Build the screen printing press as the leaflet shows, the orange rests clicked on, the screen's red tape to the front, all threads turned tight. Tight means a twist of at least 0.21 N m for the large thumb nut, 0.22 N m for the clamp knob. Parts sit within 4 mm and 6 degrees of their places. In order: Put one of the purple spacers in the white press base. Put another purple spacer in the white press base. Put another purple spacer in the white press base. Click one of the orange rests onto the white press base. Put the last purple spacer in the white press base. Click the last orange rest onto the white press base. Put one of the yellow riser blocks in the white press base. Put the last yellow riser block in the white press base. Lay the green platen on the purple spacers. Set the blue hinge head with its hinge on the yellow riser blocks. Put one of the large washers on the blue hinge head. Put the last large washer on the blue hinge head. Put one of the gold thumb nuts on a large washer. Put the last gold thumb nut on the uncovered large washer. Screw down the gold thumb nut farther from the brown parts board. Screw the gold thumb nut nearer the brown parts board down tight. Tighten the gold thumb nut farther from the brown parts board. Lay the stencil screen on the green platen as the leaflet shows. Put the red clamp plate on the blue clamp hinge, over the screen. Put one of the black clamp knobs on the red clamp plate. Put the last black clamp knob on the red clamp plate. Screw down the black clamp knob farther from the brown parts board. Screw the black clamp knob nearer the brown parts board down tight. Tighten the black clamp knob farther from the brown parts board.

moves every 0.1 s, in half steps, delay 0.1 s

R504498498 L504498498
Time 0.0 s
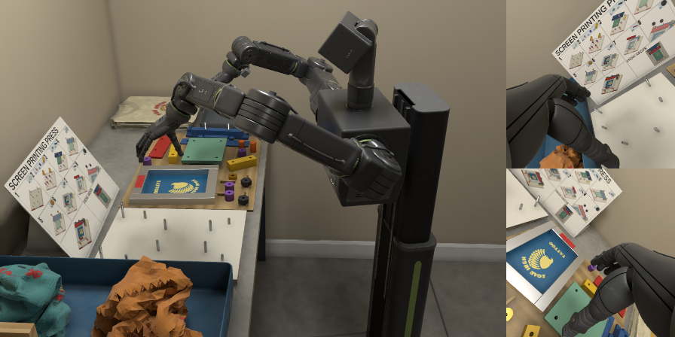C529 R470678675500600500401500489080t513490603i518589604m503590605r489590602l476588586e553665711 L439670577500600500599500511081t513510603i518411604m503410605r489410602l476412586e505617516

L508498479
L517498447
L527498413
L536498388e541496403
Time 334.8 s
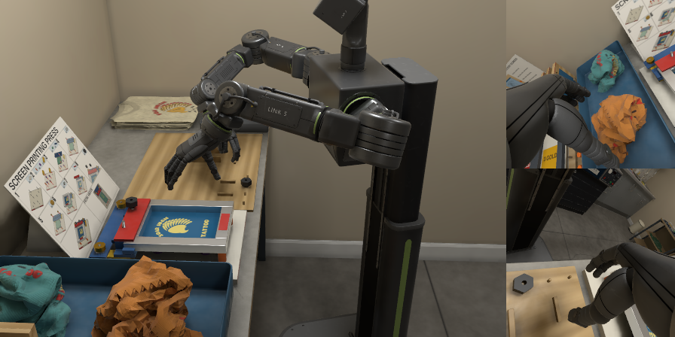C529 R482705644499600500566501425055t513505604i520573606m505573605r492533556l482533549e506642718 L467651513500600500598500519081t513510603i518411604m503410605r489410602l476412586e557614481

R547600537
R523600517501492498500
R510582506
R505550503
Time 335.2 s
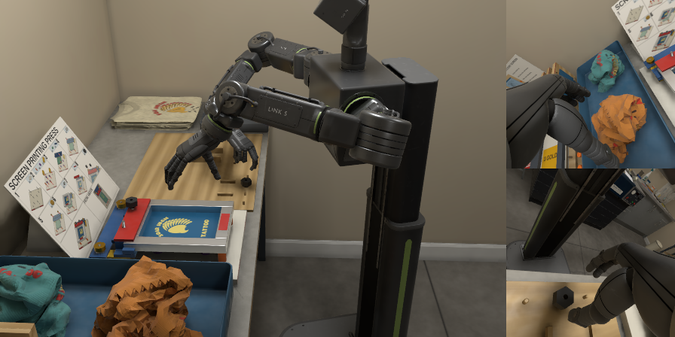C529 R492720652500600500577500436055t513505604i520573606m505573605r492533556l482533550e509646720 L467651513500600500598500519081t513510603i518411604m503410605r489410602l476412586e557614481

hold
hold
hold
hold
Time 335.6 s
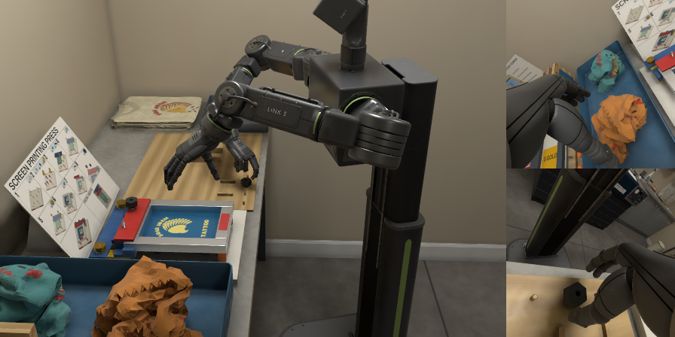C529 R492726652500600500577500436055t513505604i520573606m505573605r492533556l482533550e508648719 L467651513500600500598500519081t513510603i518411604m503410605r489410602l476412586e557614481

hold
hold
hold
R501500498
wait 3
R501516498t500503500i500499500m500497500
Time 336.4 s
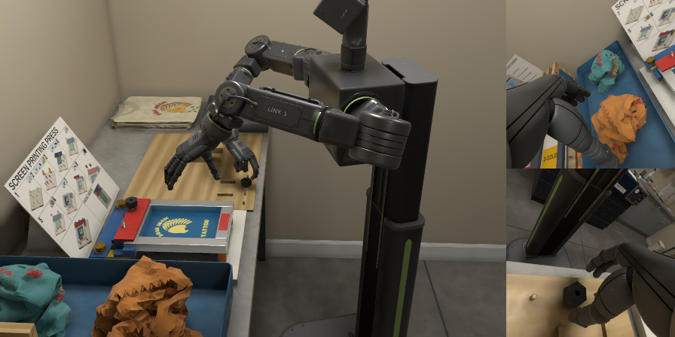C529 R492726652500600500577500436055t513505604i520573606m505573605r492533556l482533550e508648719 L467651513500600500598500519081t513510603i518411604m503410605r489410602l476412586e557614481

R499534497t500505500i500497500m500495500
R501540498t500505500m500495500
R501534498t500505500i500496500m500495500
R503522499t500504500i500496500m500495500
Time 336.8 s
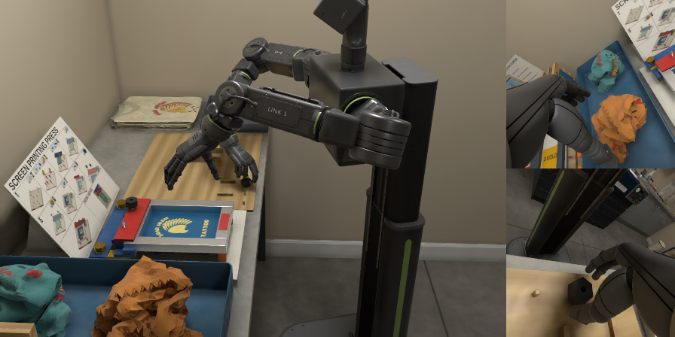C529 R492731652501600500577500436047t513510605i520571606m505568605r492533556l482533550e506650718 L467651513500600500598500519081t513510603i518411604m503410605r489410602l476412586e557614481

Rt500504500i500496500m500495500
R502502501t499504500i500495500m500495500
Rt499504500i500495500m500495500
Rt500504500i500494500m500495500
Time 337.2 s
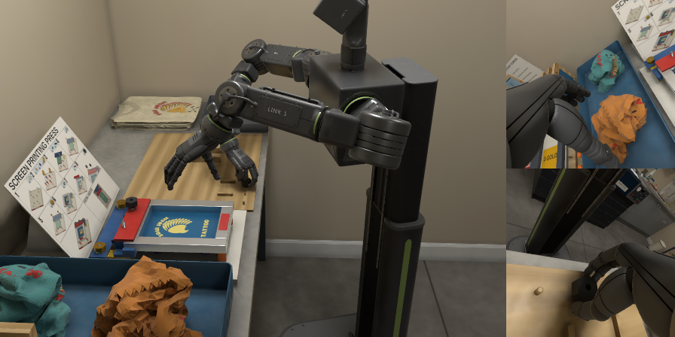C529 R492734652500600500577500436035t512515605i520564606m505561605r492533556l482533550e505651717 L467651513500600500598500519081t513510603i518411604m503410605r489410602l476412586e557614481

Rt500504500i500494500m500495500
Rt500504500i500494500m500501500
Rt500500499i500498500m500499500
Rt501506499i500496499m500496499r500500499
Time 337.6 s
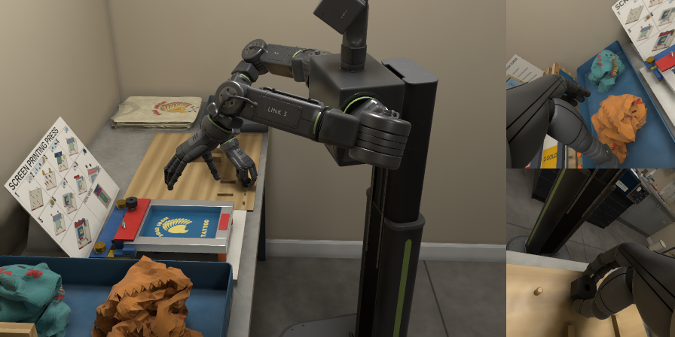C529 R492733652500600500577500436030t512517605i520560606m505560606r492533556l482533550e505651717 L467651513500600500598500519081t513510603i518411604m503410605r489410602l476412586e557614481

Rt501511498i499494498m500494498r500500497l501500498
hold
Rt501511498i499493498m500494498r500500497
Rm500495499l500500498
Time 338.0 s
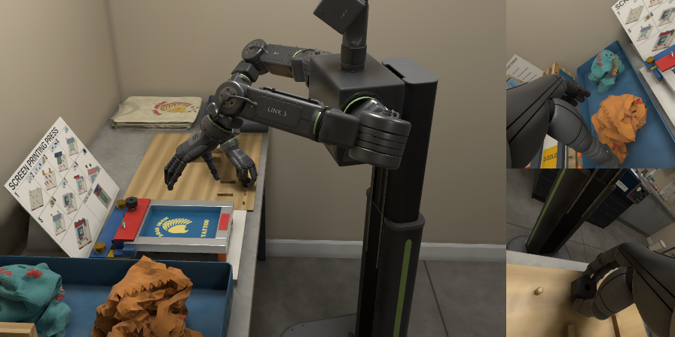C529 R492734652500600500577500436028t513518604i520559605m505559605r492533553l482533548e505651717 L467651513500600500598500519081t513510603i518411604m503410605r489410602l476412586e557614481

Rr500500498
R502496501r500500498l500500498
R502490501
R502482501r500500498l500501498
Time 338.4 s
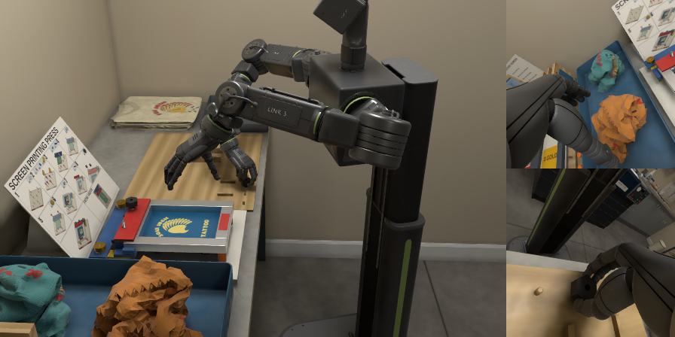C529 R492733652500600500577500436028t512518604i520559605m505558605r492533550l482533546e505651717 L467651513500600500598500519081t513510603i518411604m503410605r489410602l476412586e557614481

R502474501
R498456496500502500500
R490434489500504500500r500501499l500501498e504478505
R469426466500520500500e490472496
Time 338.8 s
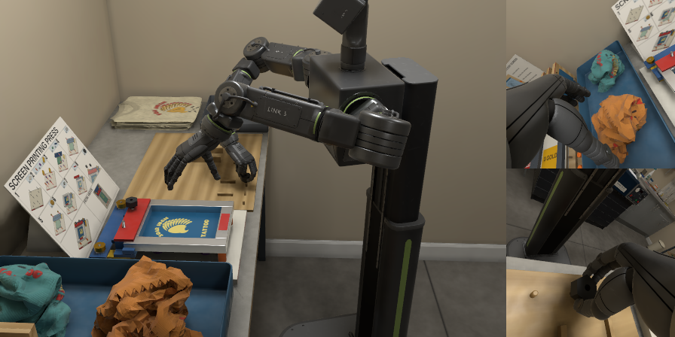C529 R491726651500600500576500436028t512518604i520559605m505558605r492533549l482535544e507649719 L467651513500600500598500519081t513510603i518411604m503410605r489410602l476412586e557614481

R442436435500544500500
R417454407500566500500t501513497i499493499m500494498r500501499
R400468389500576500500t502515497i499492499m500493498
R393476382499580502500i499491498
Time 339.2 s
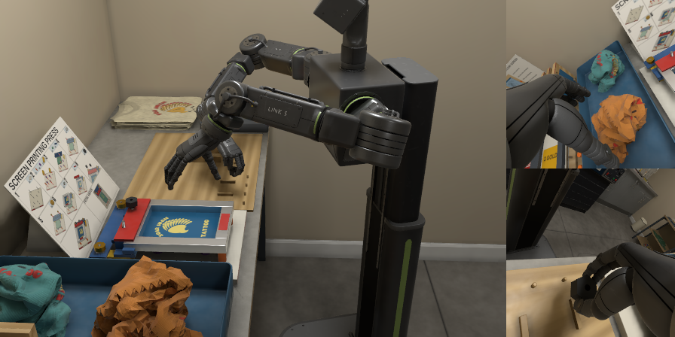C529 R481718640500600501557501418028t512518604i520559605m505558605r492535548l482535543e503646716 L467651513500600500598500519081t513510603i518411604m503410605r489410602l476412586e557614481

R391478381499580502500r500501499e427486428
R391478381496580502500e429476422
R391478381496580502500t501516496i499492498
R392478379498580503500
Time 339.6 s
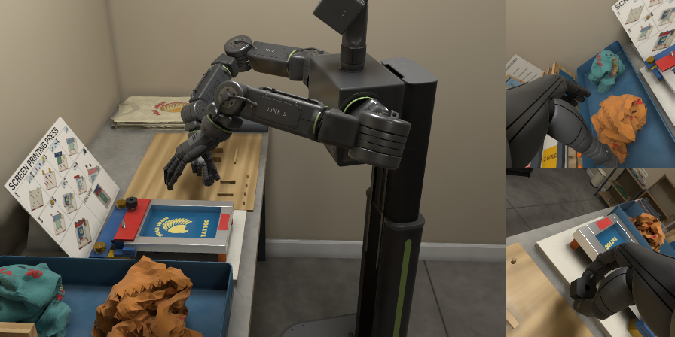C529 R459714617501600501507501400027t513518604i520559605m505558605r492536547l482535543e488642700 L467651513500600500598500519081t513510603i518411604m503410605r489410602l476412586e557614481

R392478379499580502500
R390478378498582503500
R390478378498582503500
R390478378498580503500e460468347
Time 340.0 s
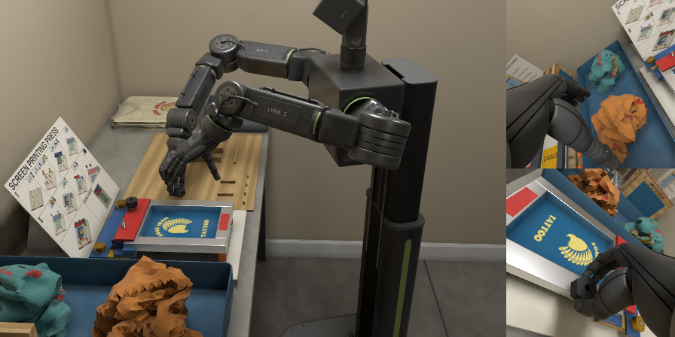C529 R440710597501600501460502408027t512518604i520559605m505558605r492536547l482535543e477635679 L467651513500600500598500519081t513510603i518411604m503410605r489410602l476412586e557614481

R392476379498580503500e472482340
R396478384500578504500e485502341
R401478392498574506500e493534346
R414482408500564504500
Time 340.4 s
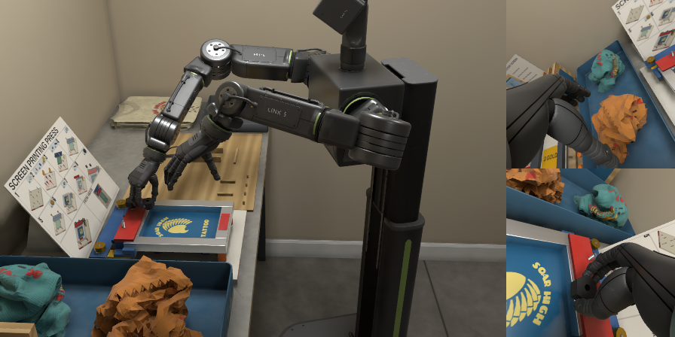C529 R421707576501600501423501436027t512518604i520559605m505558605r492536547l482535543e473635653 L467651512500600500598500519081t513510603i518411604m503410605r489410602l476412586e557614481

R432486428500550504500
R457492452498534503500
R480496475498520503500
hold
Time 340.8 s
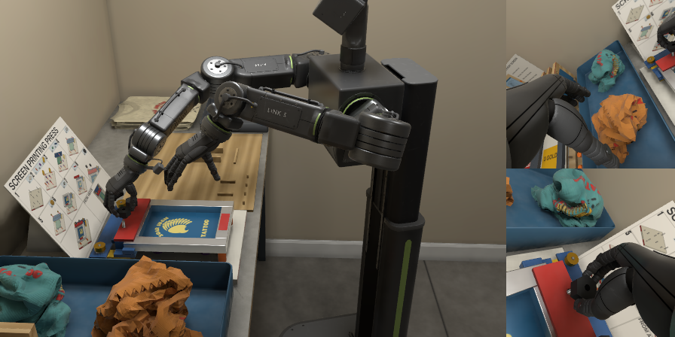C529 R412705566500600500410500456027t512518604i520559605m505558605r492536547l482535543e475640636 L467651512500600500598500519081t513510603i518411604m503410605r489410602l476412586e557614481

R499500502t502513497i499493498m500494498r499501500
Rt502511498i499494499m500496499
hold
hold
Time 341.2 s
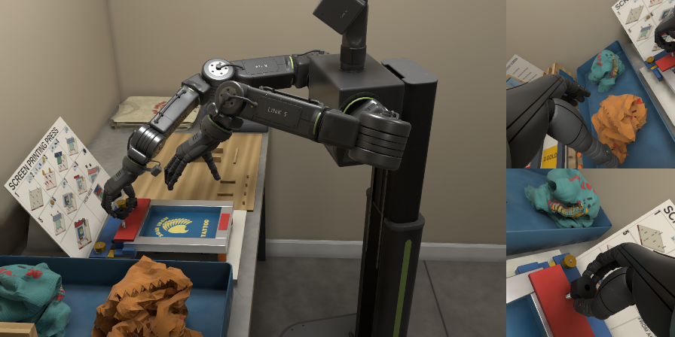C529 R411705566500600500410500457028t513518604i520559606m505558606r491536547l482535543e475641636 L467651513500600500598500519081t513510603i518411604m503410605r489410602l476412586e557614481

R502506504502498501500t501511498m500495498
R502514504
R502522504
R502522504
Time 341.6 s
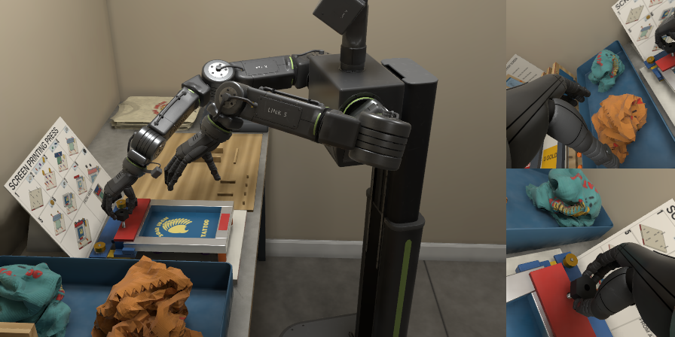C529 R411707566499600500410500456028t513518605i520559606m505558605r491536547l482535543e475641635 L467651513500600500598500519081t513510603i518411604m503410605r489410602l476412586e557614481

R502522504
R502520504
hold
hold
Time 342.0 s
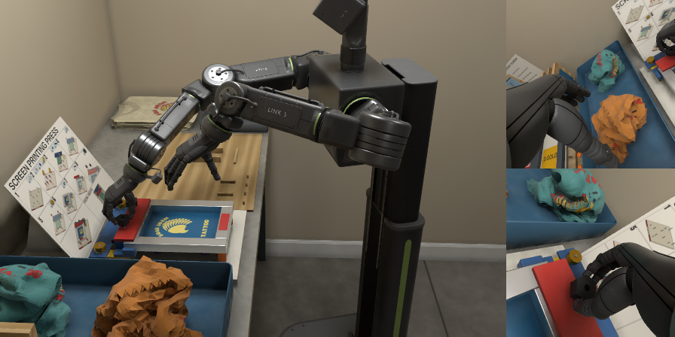C529 R411711566499600501410500456028t513518605i520559606m505558605r491536547l482535543e475644635 L467651513500600500598500519081t513510603i518411604m503410605r489410602l476412586e557614481

hold
Rt500506499i500497499m500498499
Rt500499500i500499500m500499500
R501498503i500501500m500501500
R502494501t500499500i500502500m500502500
R503476502t500498500i500503500m500503500
R503458502t500498500i500503500m500503500
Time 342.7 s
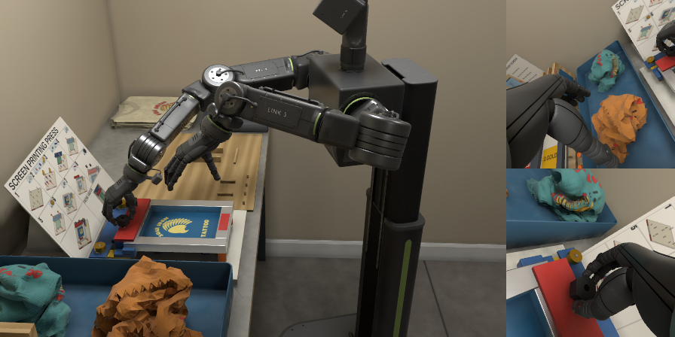C529 R411710566499600501410500456032t513515605i520560606m505559605r491536547l482535543e475644635 L467651513500600500598500519081t513510603i518411604m503410605r489410602l476412586e557614481

R502444504t500492500i500508500m500509500r500498502l500499503
R502444504t500494500r500499502
R502460504t500497500m500506500r500498505l501498505
Rr500500504l500500503e500490496
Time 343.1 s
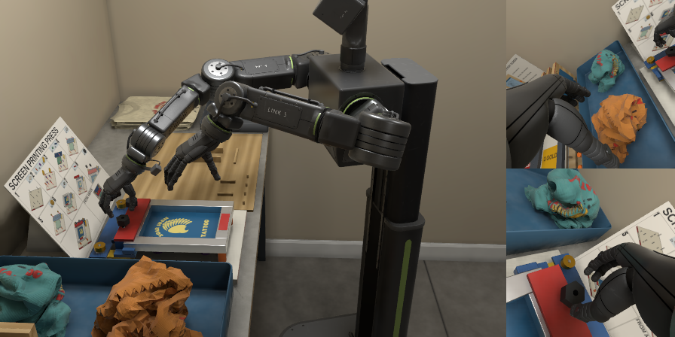C529 R411702566499600500410499456046t513509605i520568606m505568605r491535549l481534545e475639636 L467651513500600500598500519081t513510603i518411604m503410605r489410602l476412586e557614481

Rr500500502l500500502
Rr500500502l500500501
hold
Rl501500501
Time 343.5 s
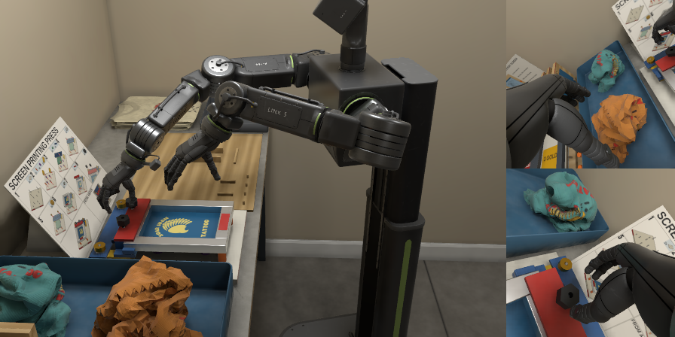C529 R411701566499600501410500456047t513510605i520569606m505569605r491534553l481534548e475638636 L467651512500600500598500519081t513510603i518411604m503410605r489410602l476412586e557614481

Rr500500502
Rl500500501
R504498505
R506498506
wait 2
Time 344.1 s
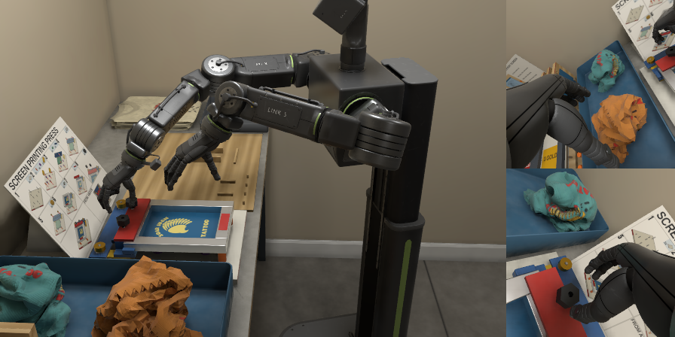C529 R411701566499600501410500456047t513510605i520569606m505569605r491534555l481533549e475638637 L467651513500600500598500519081t513510603i518411604m503410605r489410602l476412586e557614481

hold
B500501501
B501508510
B503520527
R503498495501500498500 B504532543
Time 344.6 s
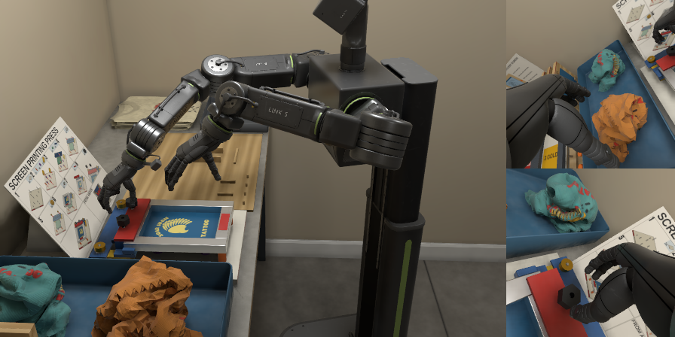C529 R412700562499600500411499454047t513510605i520569606m505569605r491534555l481533549e474638629 L469651510500600499598500521081t513510603i518411604m503410605r489410602l476412586e562614476

B505541555
B505545560
B505543557
B504536548
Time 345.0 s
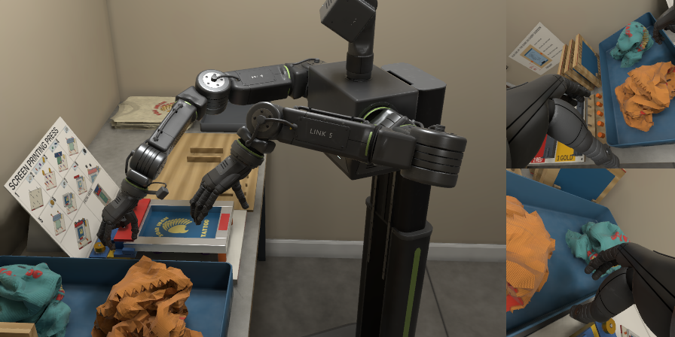C529 R424701514500600501420501440047t513510605i520569606m505569605r491534555l481533549e474638592 L489652472500600501593500537081t513510603i518411604m503410605r489410602l476412586e587614457

B503524533
B501510515
hold
hold
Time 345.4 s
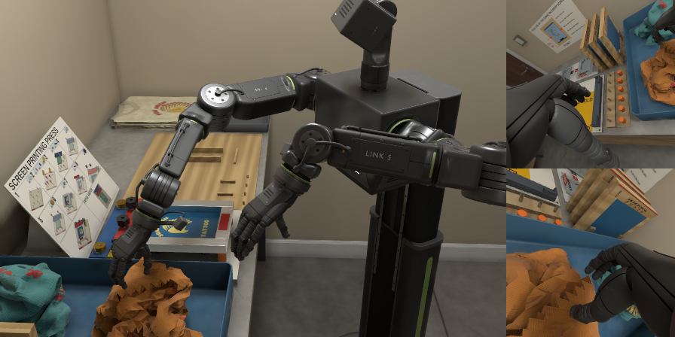C529 R433700494500600501425500434047t513510605i520569606m505569605r491534555l481533549e475638580 L502651457500600500589500545081t513510603i518411604m503410605r489410602l476412586e596614452

hold
hold
hold
hold
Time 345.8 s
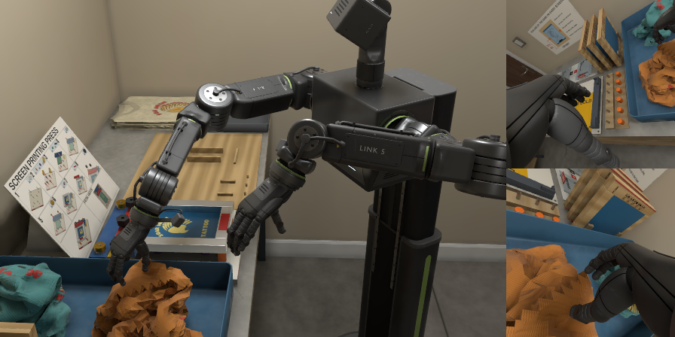C529 R432701495500600501425501434047t513510605i520569606m505569605r491534555l481533549e475638580 L501651458500600500590500545081t513510603i518411604m503410605r489410602l476412586e596614452

hold
hold
hold
hold
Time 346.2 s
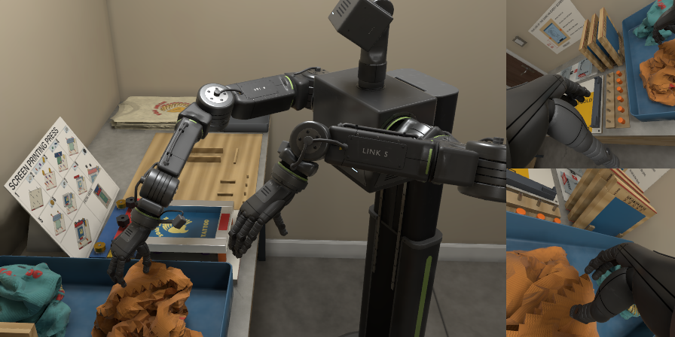C529 R432700495500600501425500434047t513510605i520569606m505569605r491534555l481533549e475638580 L501651458500600500589500545081t513510603i518411604m503410605r489410602l476412586e596614452

hold
Rt502501500i500503500m500501500
Rt523514499i500512499m500508501r500499503l501500501
Rt541533489i501533491m500527500r499503524l500499511
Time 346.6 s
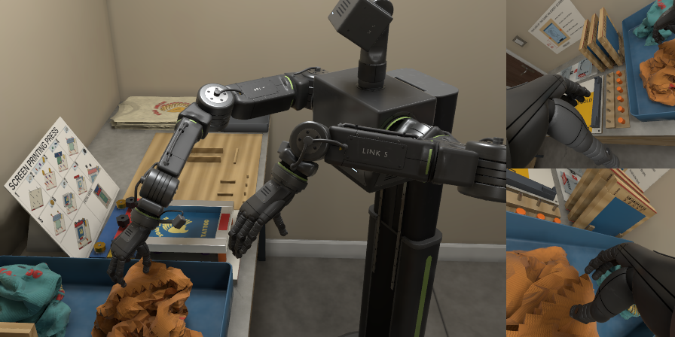C529 R433700495500600501425500434047t515510605i520571606m505570605r491534555l481533549e475638580 L501651458500600500589500545081t513510603i518411604m503410605r489410602l476412586e596614452

Rt542551475i502541482m499544492r496535545l495515533
Rt518558463i502533480m499546482r495580528l487549533
Rt492548467i501518485m499531481r495582500l484567510
Rt485528481i500509491r496551481l486552490
